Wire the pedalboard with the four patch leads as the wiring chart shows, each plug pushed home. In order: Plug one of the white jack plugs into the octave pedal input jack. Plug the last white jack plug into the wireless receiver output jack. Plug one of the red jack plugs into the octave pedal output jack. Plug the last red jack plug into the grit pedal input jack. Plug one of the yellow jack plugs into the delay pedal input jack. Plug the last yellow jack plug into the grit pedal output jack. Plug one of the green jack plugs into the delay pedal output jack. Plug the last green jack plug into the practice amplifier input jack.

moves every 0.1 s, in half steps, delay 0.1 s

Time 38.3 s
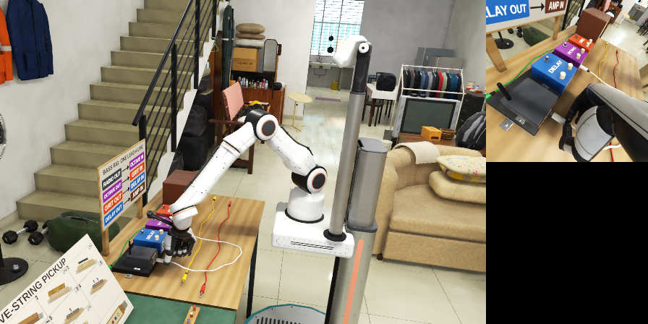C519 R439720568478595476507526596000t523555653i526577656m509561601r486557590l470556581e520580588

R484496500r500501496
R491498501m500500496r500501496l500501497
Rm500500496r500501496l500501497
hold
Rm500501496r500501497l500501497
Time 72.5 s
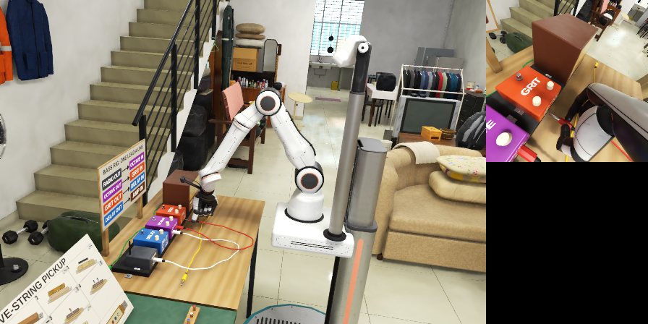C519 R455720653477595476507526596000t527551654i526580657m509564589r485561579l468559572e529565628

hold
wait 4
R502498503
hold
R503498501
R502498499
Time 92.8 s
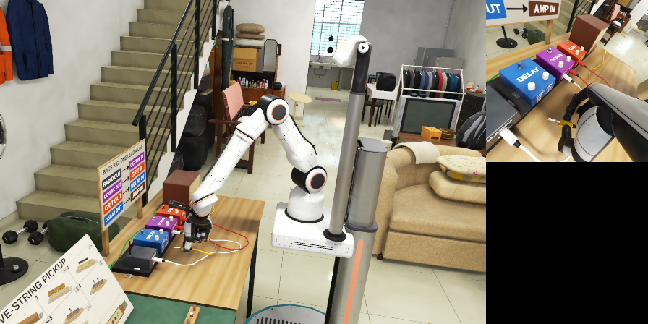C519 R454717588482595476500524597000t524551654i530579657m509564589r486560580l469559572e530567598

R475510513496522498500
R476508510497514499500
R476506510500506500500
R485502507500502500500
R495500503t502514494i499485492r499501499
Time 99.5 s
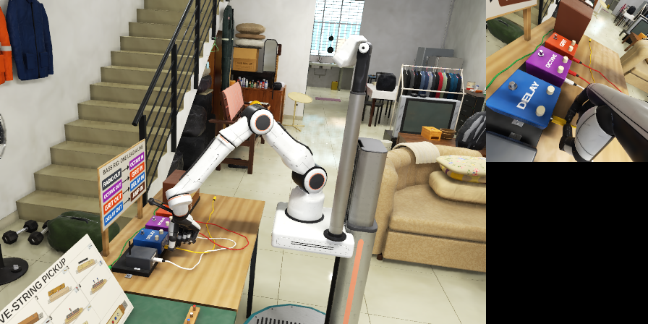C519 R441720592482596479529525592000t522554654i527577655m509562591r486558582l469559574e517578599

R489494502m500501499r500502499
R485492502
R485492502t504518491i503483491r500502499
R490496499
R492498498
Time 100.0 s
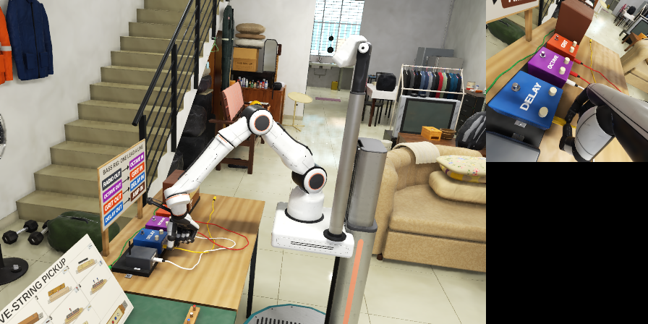C519 R440720592482596479529525592000t522554654i527577656m510564589r486560580l469559573e517578599

R492500498
R492500502
R493500504
R492498507
R492496507
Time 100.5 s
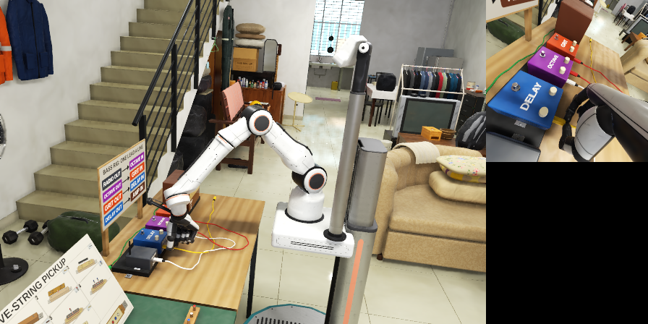C519 R440720592482596479529525592000t523554655i529577656m509564589r486561580l469559573e517578599

R492494502
R493492500t504519490i502482490
R497496499
R504500500
R507500500
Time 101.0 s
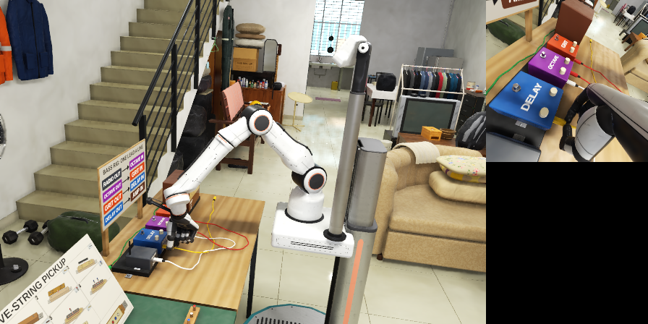C519 R440720592482596479529525592000t522554655i526576656m510564589r486561580l469559573e517578599

R509500499t504517492i503485492l500501499
R505500501t504516492i503486492
R499500503t503517491i503485492
Rt503514493i502489494m500500502r500500502l501499502
Rt502505496i500498497m499499508r500499505l502497506
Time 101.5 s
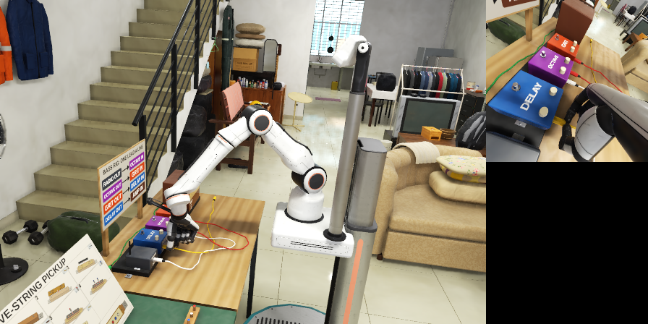C519 R440720592482596479529525592000t523554655i527576656m510564589r486561579l469560572e517578599

R503498501t502497499i499506500m500496512r500497511l501498507
R503498501t501496499i498508500m500498511r500498507l501497509
Rt501495500i498508501m500500508
R503498501i499504501m500500503r500500503
Ri499500500m500501502l500500502
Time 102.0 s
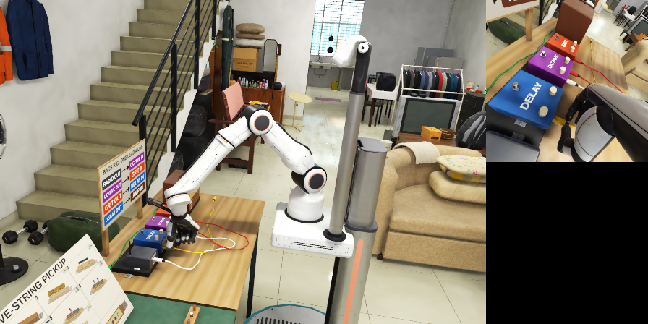C519 R440720592482596479529525592003t524549654i525585657m509561604r486558589l470555583e517578599

Rt500500501i500499500r500500503
Rt500499501i500501500r500499502
R504494502t500494500i499507500r500499502
R504488502
R510476505
R520464509
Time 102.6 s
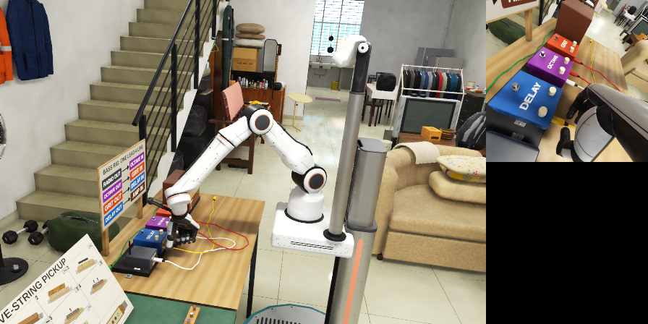C519 R440719592482596479529526592011t524543655i525591657m509562605r486557593l470555584e518577599

R534452526500502500500
R549446545502504499500
R552452567502508499500
R551462584503514498500
R545474594507518496500
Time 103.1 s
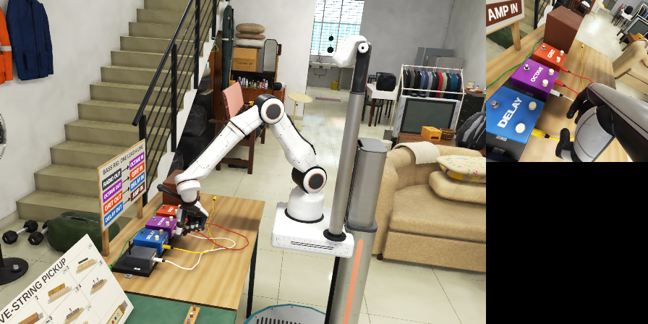C519 R450707601481596480531525592013t524542654i524592657m509562605r486557594l470555584e529567605

R537482597508520498500
R532488600508520498500
R530492603509520495500
R525494604509520495500
R524498605508520498500
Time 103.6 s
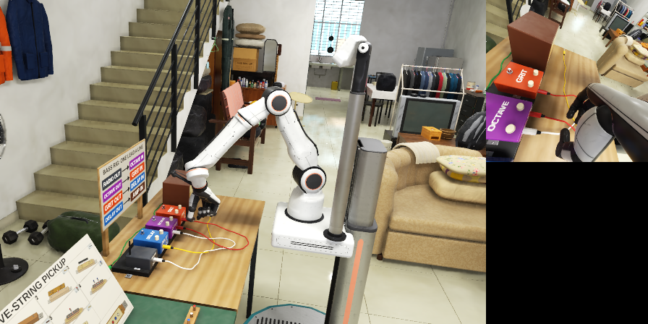C519 R460702628481597488548520586013t524542654i524592657m509562605r486557594l470555584e535562615

R524500605508520498500
R522500606510520497500
R520502607510522497500
R519504608511522498500
R518506606511520498500
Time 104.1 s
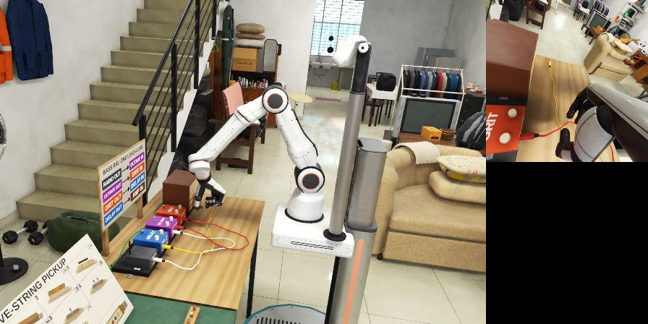C519 R466702657482598497563514576013t524542654i524592657m509562605r486557594l470555584e534562624

R518506606510520497500
R517506605508520498500
R517508605508520498500
R517510605510520497500
R515512603511520498500
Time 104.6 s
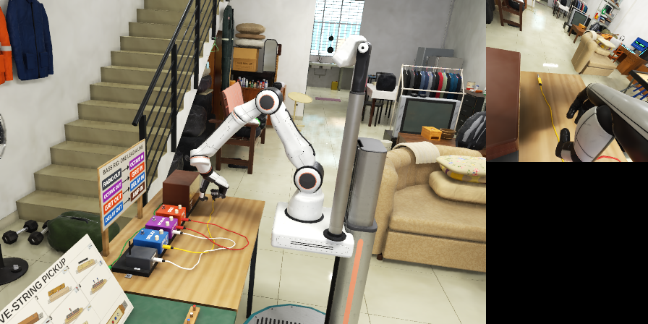C519 R471704686485599506577508564013t524542654i524592657m509562605r486557594l470555584e529566636

R515516606511520498500
R515520603508520498500
R515526603508518498500
R514530597509518499500
R512534586509514499500
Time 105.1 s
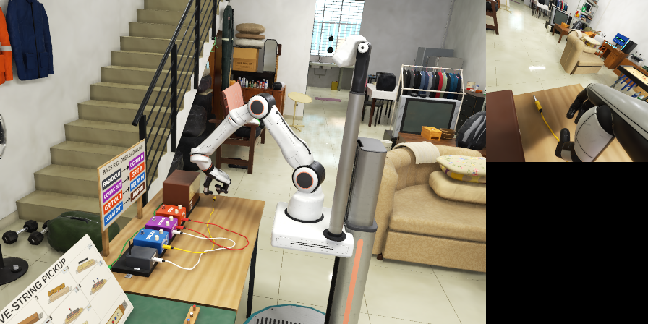C519 R476709714489598514587503549014t524542654i524592657m509562605r486557594l470555584e523575649

R509534569506510499500
R508532549504506500500
R505526532
R503516517
hold
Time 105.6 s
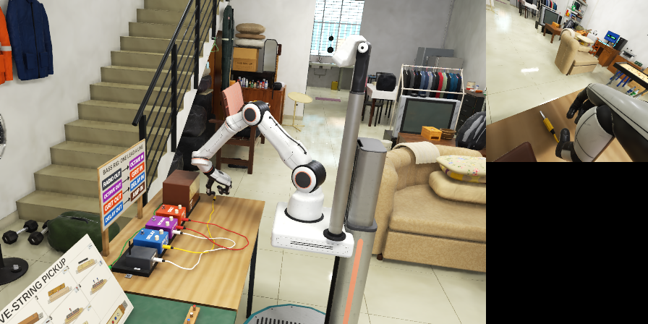C519 R478718731491598518591500542014t524542654i524592657m509562605r486557594l470555584e518585660

R502500499
hold
hold
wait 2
R501498497
hold
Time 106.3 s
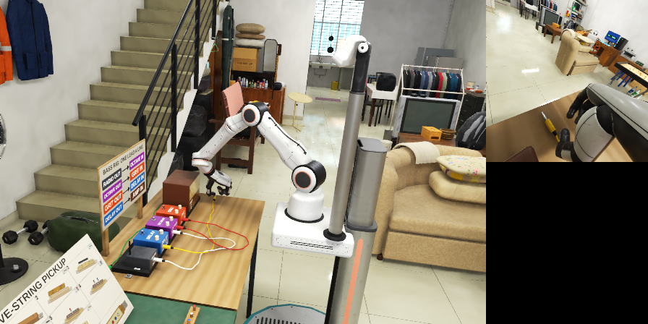C519 R478719732491598519591500542014t524542654i524592657m509562605r486557594l470555584e518585660

R501498497
hold
hold
R494510513509500504500t500497500i500502499
R486524527519502507500
R484536528522502510500i500502500
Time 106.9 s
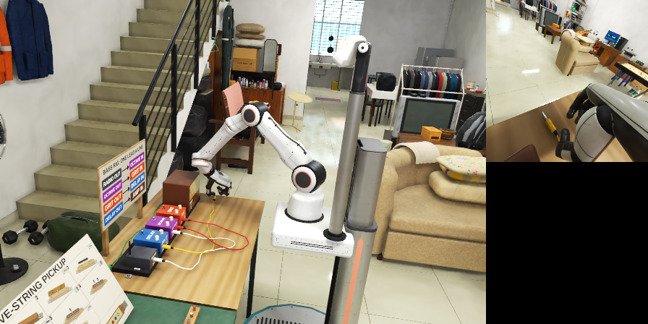C519 R477720733490597521591500542014t524542654i524592657m509562605r486557594l470555584e517586660

R487538522520500509500
R494536513513500506500
R499530505t500501500i500499500
R510518501500506500500
R518504499496512500500t500502500i500498500
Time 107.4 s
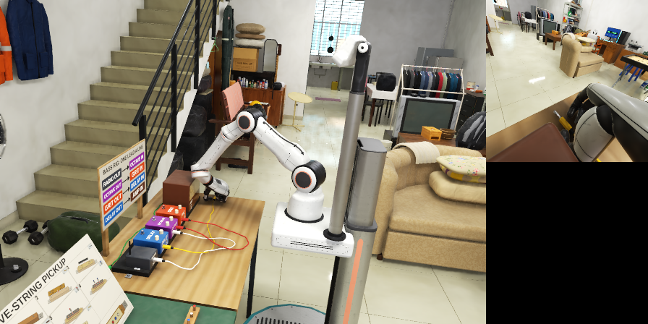C519 R474730739485593534591500541017t524539654i524594656m509562605r486557594l470555584e513594662

R527504495493520500500t500503500i500499500r500500499
R535504495492524498500t500506499i500497499m500500496r500500496l501501497
R542504496489530497500t500508498i501494498m500499495l501501496
R545502496487532498500t500508498i501494498m500500495r500500496
R544502495487532498500t500506499i501495499m500500495r500500496l501501496
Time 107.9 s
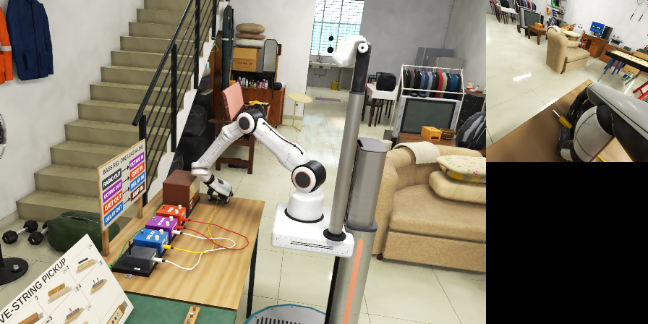C519 R481730738492595531597501522008t525545653i525588654m509562602r486557590l470556582e513596665

R541500494489530497500m500500496r500500496
R535500495492526498500t499499502i499501502m500500496r500501496l500501497
R530500496492522498500t499497502i499503502m500500496r499501496l500501497
R524500497493516500500t499498502i499502502m500501498r499502498l500500498
R520502498495512499500t499496501i499503501m500501502r499501501l500499501
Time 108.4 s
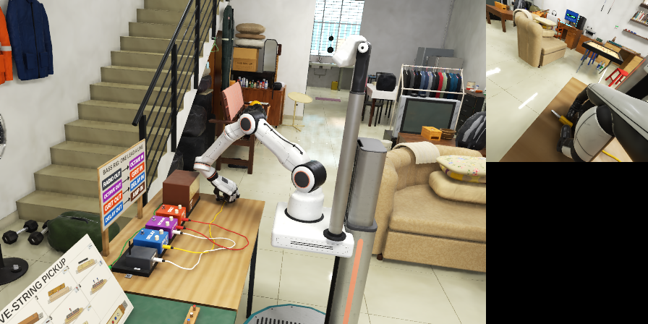C519 R491730737500597523600501496003t525549653i525585655m509562595r486558584l470558576e516598670

Rt499496501i499503501m500500506r500500505l501498504
Rm499500507r500499506l501499505
Rm499500506r500499505l501499504
R503504498500500500500r500500503l500500503
R503504498500502500500
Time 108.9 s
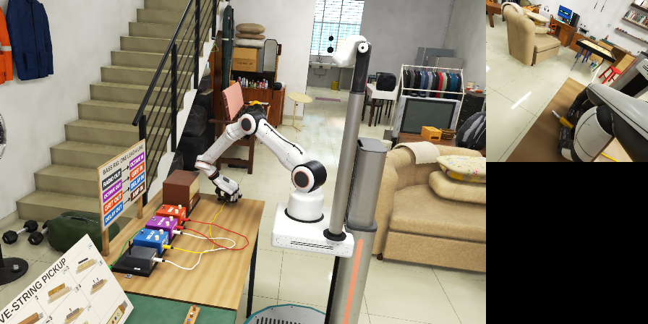C519 R493730737502598521600500491008t524546653i525587655m509562601r486557590l470556581e517598672

R503502498500508500500
R501504497500516500500
R501504497500522500500
R501504497500524500500
R502504499498522501500m500500502r500500501l501499501
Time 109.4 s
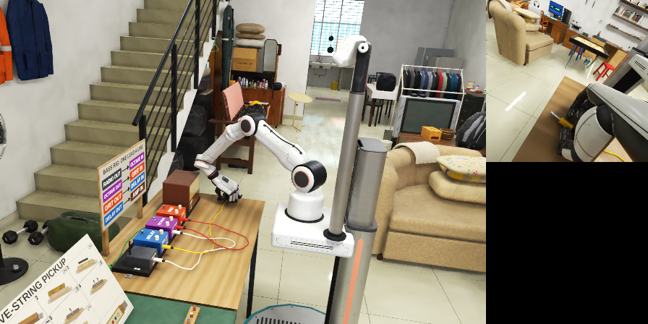C519 R493730737504598521598500480008t524545653i525588655m509562602r486558591l469556583e516601673

R502504499498518501500t500503501i500498501
R500502500500514500500t501506500i501495500m500500499r500500499l501500499
R502502499500510500500t501508498i501492498m500500496r500500496l501501496
R502504499t501508497i501492497m500500495
Rt501506498m500500495r500500496l501501496
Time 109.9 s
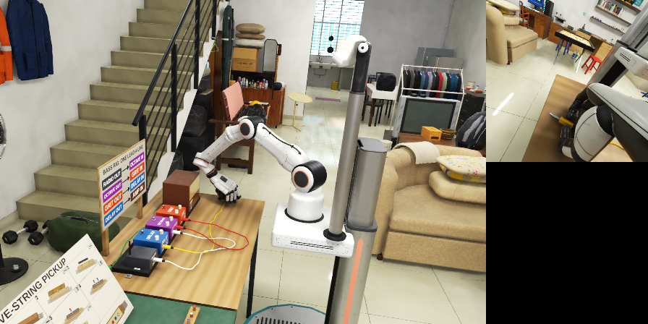C519 R493730737508598520593500464001t525550653i526584655m509562601r486558590l470556582e516605676

Rm500500496r500501496l501501497
Rm500500496r500501496l500501497
Rt501505499i501494498m500500496r500501496l500501497
Rm500500496r499501496l500501497
R502500499t501508498i502492497m500501497l500501497
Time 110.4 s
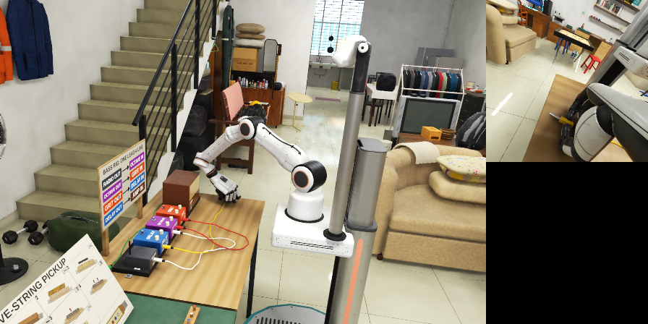C519 R493730737508598520593500464000t525552652i526583654m509562594r486558584l470558576e516605676

R502490499t501513495i502487494m500502498r499502498
R502478496500498500500t502515494i503486493m500502498r500502498
R499460482501494502500t502514494m500501498l500501499
R495452468499486503500t502509496i502490496m500501498r500502498l500501498
R491452461498478504500t501506498i500493497
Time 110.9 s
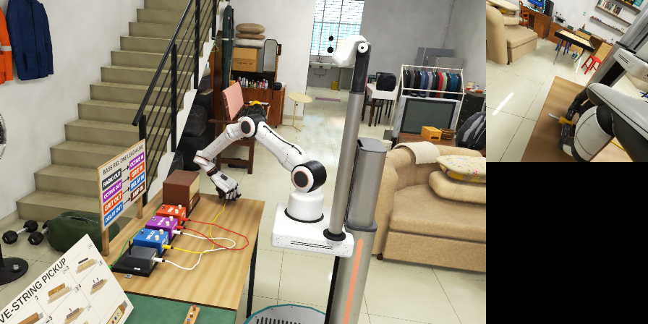C519 R493726735507598520594501466000t524554653i527582655m509564590r486560580l469559573e517601674

R491458459496472505500t501508497i500491496
R489464458496468505500t502510496i501489495
R486468454496464505500t502513494i502487494l500500501
R486472450496464505500t503514493i503486493
R486476450496466505500t503516492i503484492
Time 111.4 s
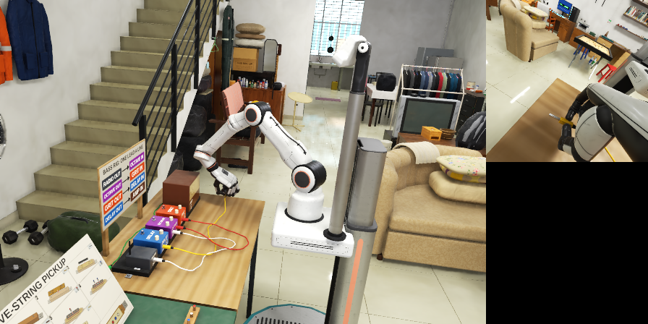C519 R489715724496598517600505493000t524553653i526582656m509565589r486562579l469560571e521584663

R486480450496466505500l501500500
R485482448496464505500t503517492
R485484448497466507500
R485488448497466507500
R485492448494464506500
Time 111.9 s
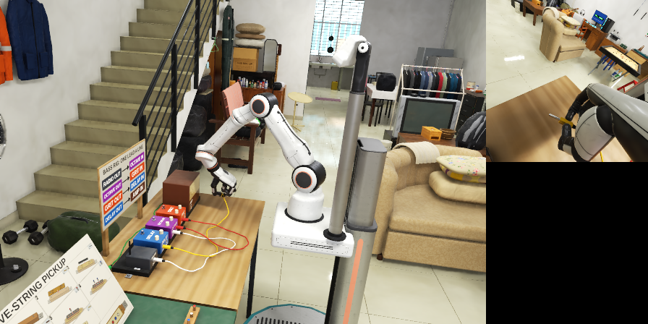C519 R484711710486598511596511527000t524553653i526582656m509565589r486562579l469560572e527573651

R485492448494464506500
R487494447497466507500
R488498446497466507500
R487500447495464508500
R487502447494464506500
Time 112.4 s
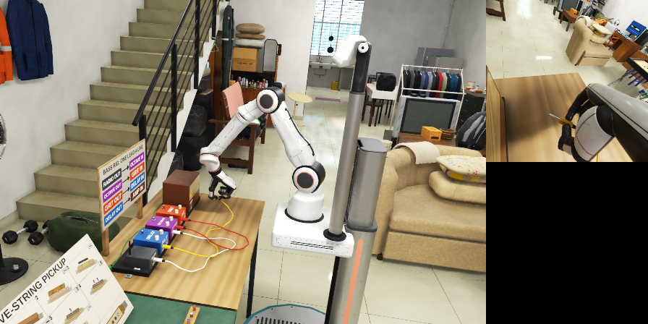C519 R479709695478598502581517557000t524553653i526582656m509565589r486562579l469560572e532565642

R487504447494464506500
R485506448495464508500
R485508448495464508500
R483510452495466508500
R480512451495466508500
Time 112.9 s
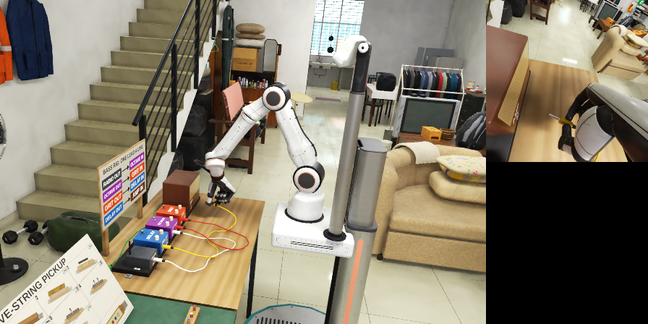C519 R474711680474596489555524580000t524553653i526582656m509565589r486562579l469560572e537561635

R476514453495464508500
R472516458496464505500
R468518463496466505500
R460520468497474507500
R457522475496482505500
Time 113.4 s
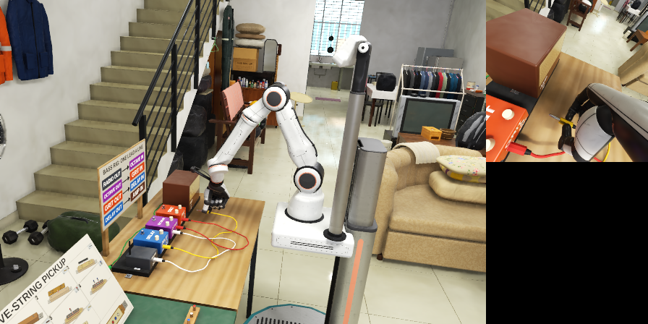C519 R467716667475594477524529593000t524553653i526582656m509565589r486562579l469560572e536562633

R460518484498490504500
R470512493
R485504498
R496500500t503515493i503485492
Rt502511496i502489495m500500499
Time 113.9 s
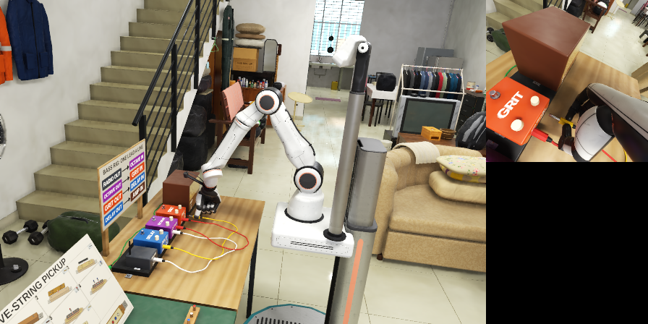C519 R457720663475593474515531594000t524553653i526582656m509565589r486562579l469560572e529565633

R501498502t501507498i501493497
Rt501507497
Rm500500501
Rt502508496
hold
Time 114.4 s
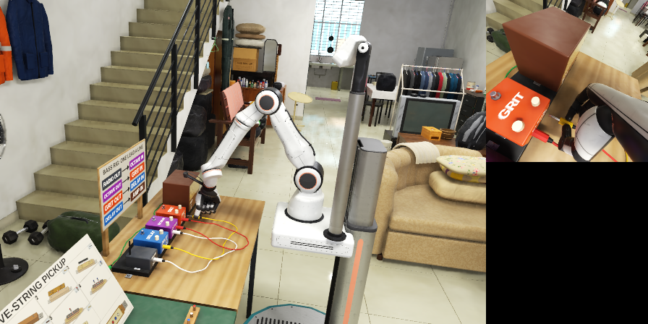C519 R457720663474593474515531594000t524552654i526582656m509565588r486562579l469560572e529565633

R503498501
hold
hold
R501496502498504497500
R500492500499508494500
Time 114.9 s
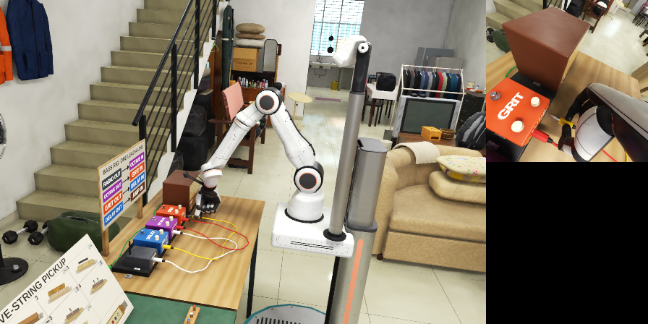C519 R457720663475593474516531594000t524552654i526582656m509565589r486562579l469560572e529565633

R498494497500506496500t502509496i502492496
R501498497499502498500t502508496
Ri501493496
R500498500
R500498500
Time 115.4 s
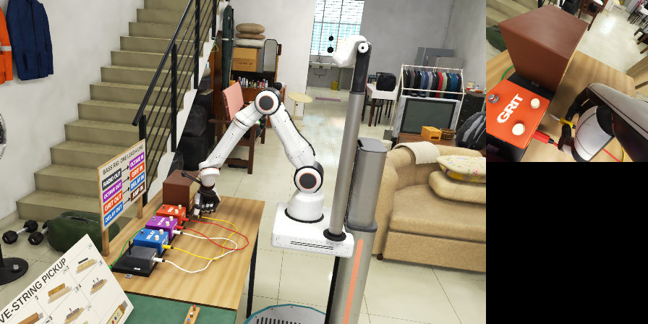C519 R457719663476594474520531593000t524552654i526582656m509565589r486562579l469560572e529566633

hold
hold
R501500502500490504500
R501500502501482506500
R503498501501486506500t501509496i501492496
R501498502t502511495i502490495
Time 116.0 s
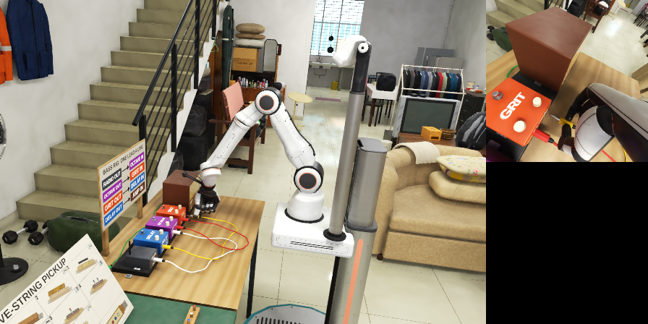C519 R457720663476593472513531594000t524553654i526582656m509565589r486562579l469560572e530565634

R500498500t502512494i502488494
R500498500i502489495
Rt501508497i501493497m500500499
Rt502508497
Rm500499500
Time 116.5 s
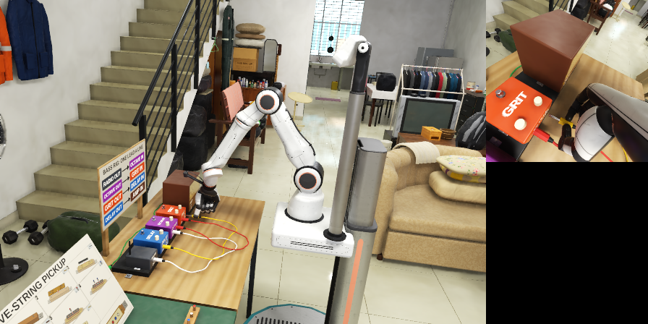C519 R456720663475593472511531594000t524553654i526582656m509565588r486562579l469560572e530565634

hold
R502498499499502498500
R497498499500512496500
R492498498499518494500
R490500499499514494500t502509496i502492496
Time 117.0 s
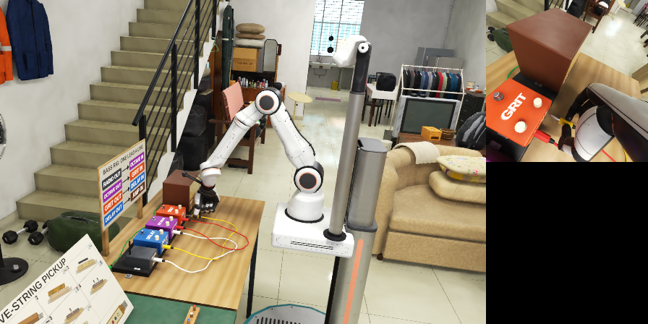C519 R456719663476593473517531594000t524553654i526582656m509564588r486562579l469560572e529566633

R491500501t502511495i502490495
R491498501t502513494i502489494
R491498501t502512494
Rt502508497i501493497m500501500
Rt502507496
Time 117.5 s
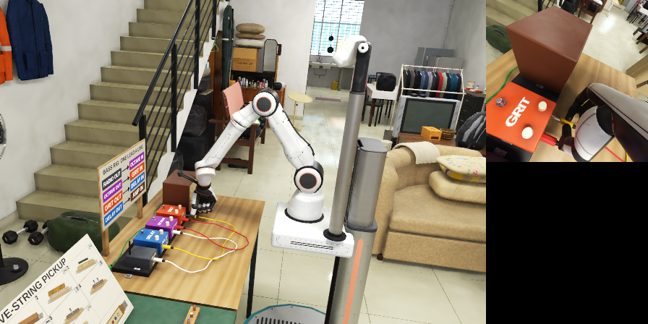C519 R453720663477594474521531593000t524553654i526582656m509564588r486562579l469560572e527567633

R501498502
Rt502508496
hold
hold
R496498500
R489498502
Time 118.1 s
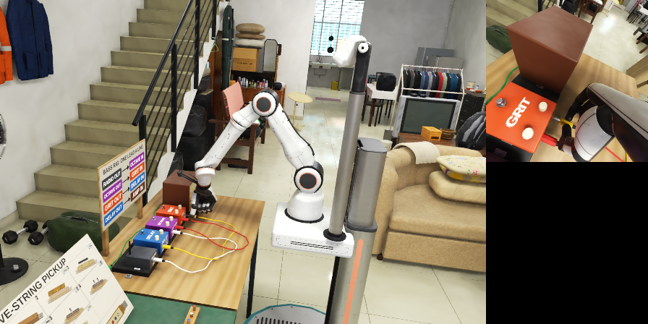C519 R453720664477594474521531593000t524553654i526582656m509565588r486562579l469560572e526567633

R487498501
R487498501t502507497i501494497
Rt501503499i500497499
Rt501500500i500501500
R497498502t501498500
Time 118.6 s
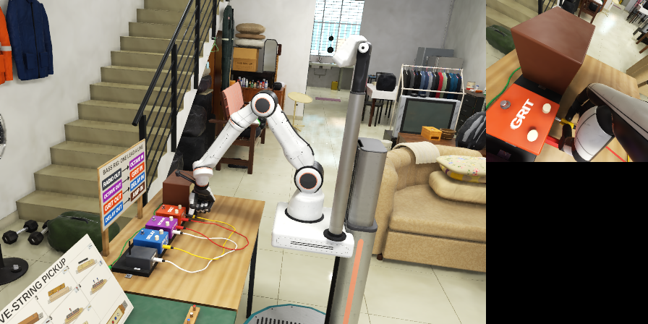C519 R451720664477594474522531593000t523553654i526582656m509565588r486562579l469560572e525568633

R498498501t501498500i500502500
Rt501497500i500502500
R506498499t500496500i499503500
R524500497t500497500
R545502496t500502501i500498500m500497516r500495514l501496512
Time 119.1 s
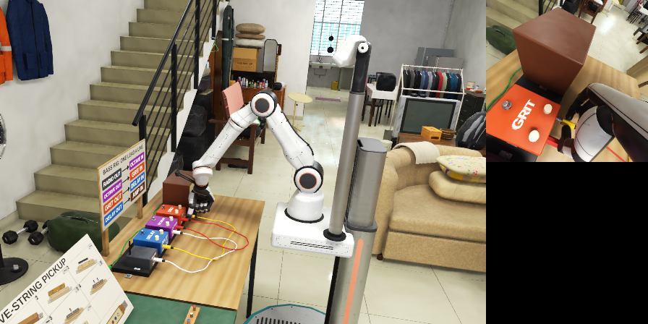C519 R450720664477594474521531593005t524549654i525586657m509565588r486562579l469560572e525568633

R537502496t501505501i501495500m500497517r500495515l501496513
hold
Rt500504500i500495500
R498498501t500503500i500495500
R498498501t500498500i501495500
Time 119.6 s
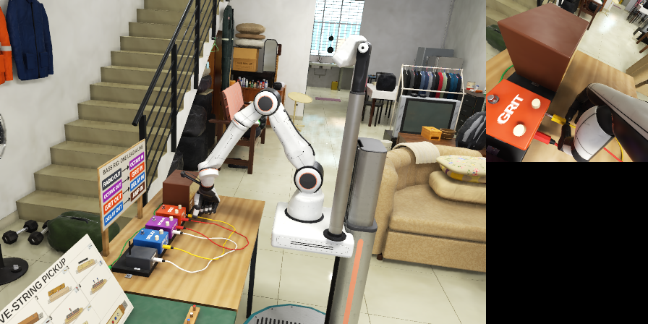C519 R456720663476594474521531593000t524552655i526582657m509561605r486557594l469556585e528566633

R498498501t501502498i501496498m500501499r500500499l501500499
R491498501t502508495i502492494m500500496r500500496l501501496
R485498502t502515492i502488492m500500495
R481496500t503517491i503485490m500500495r500500496l501501496
R482494501t503517492i503485492m500500495r500500496l501501497
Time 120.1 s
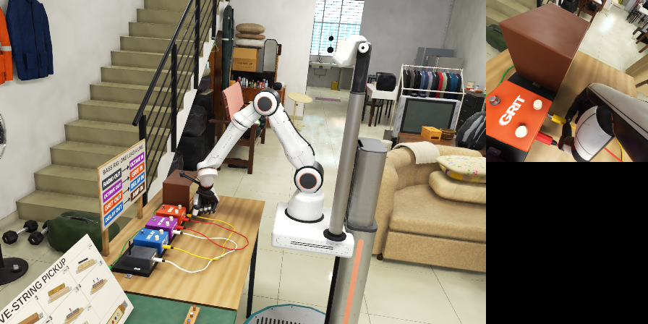C519 R455720663476594474522531593000t524554653i526578655m509562601r486557590l470557581e527567633

R485494502m500500496r500500496l501501497
R485496502i502484492m500500496r500501496l500501497
R482498501m500500496r500501496l500500497
Rt503517491m500500496r500501496l500501497
Rm500500496r500501496l500501497
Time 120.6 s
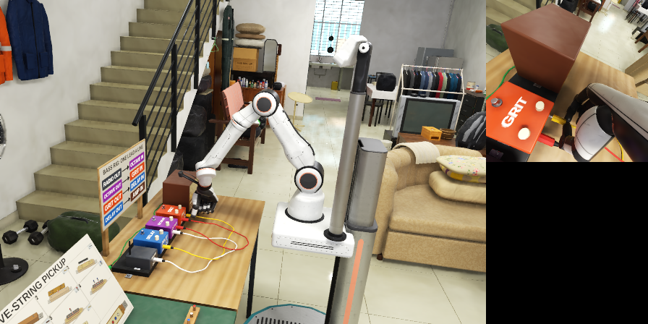C519 R454720664477594474522531592000t523555654i527578655m509562594r486558584l470558576e526568633

hold
Rm500502498r499502498l500501498
R486494499
R487492501
R486492499m500501499r500502499
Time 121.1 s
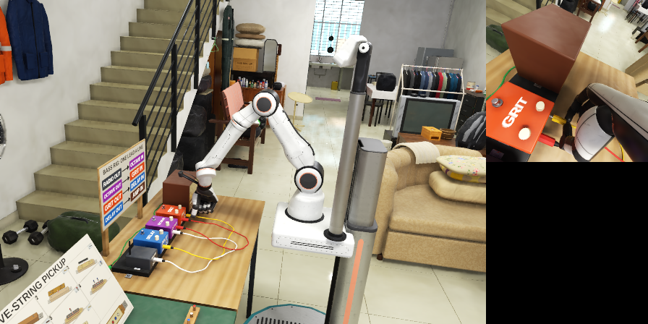C519 R454720664476594474522531592000t523555654i527578655m509563590r486560580l469560573e526567633

R487496498
R489498497
R490500499
R494500501
R493500504
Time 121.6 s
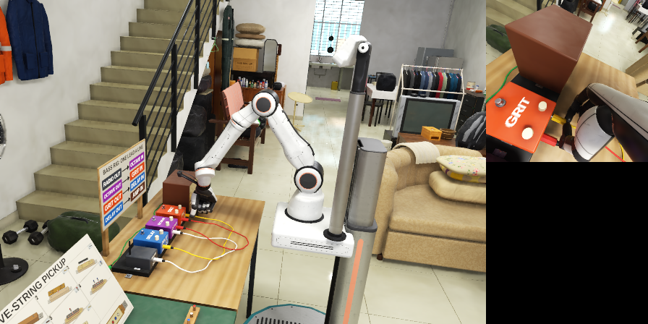C519 R453720663477594474522531592000t524555654i527578655m509564589r486561579l469560572e526568633

R495496503
R495494503
R494494501
R495494499
hold
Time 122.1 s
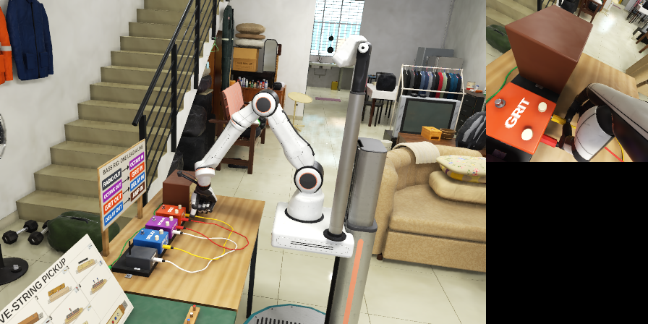C519 R453720664477594474522531593000t524555654i527578655m509564589r486561579l469560572e526568633

hold
R489494502
R485494502
R486494499
R487496498
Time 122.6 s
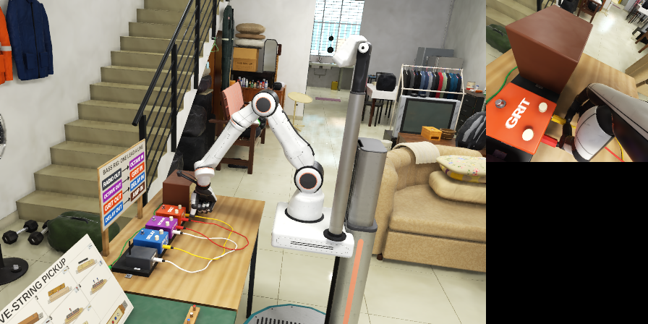C519 R452720664477594474522531592000t523555654i527578655m509564589r486561579l469560572e526568633

R490498499
R492500498
R493500500
R493498504
hold
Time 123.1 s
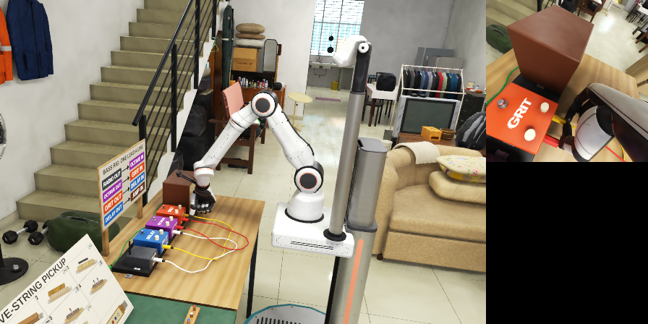C519 R452720664477594474522531592000t524555654i527578655m509564589r486561579l469560572e525568633

R493494504
R494492501
R495492499
R499496498
R503500498
